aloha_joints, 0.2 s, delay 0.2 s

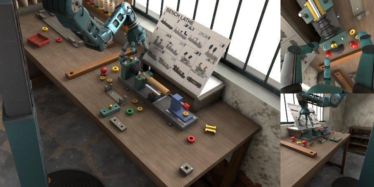R joints -49 34 70 -40 -97 -102, 456 327 162, 1 1 -100, -81 59 0, 95, tips 0 -37 152, 81 47 148, -32 18 152. Torso joints 813. Base. Camera -12 -1047 1093, 27 72 -64, 95 -30 7
[-0.859, 0.596, 1.215, -0.705, -1.694, -1.776, 0.64, 0.000, -0.037, 0.152, 0.081, 0.047, 0.148, -0.032, 0.018, 0.152, 0.813, 0.000, 0.000, 0.000]

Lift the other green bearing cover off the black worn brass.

[-0.860, 0.622, 1.164, -0.705, -1.683, -1.765, 0.64, 0.000, -0.038, 0.152, 0.080, 0.047, 0.148, -0.033, 0.018, 0.152, 0.813, 0.000, 0.000, 0.000]
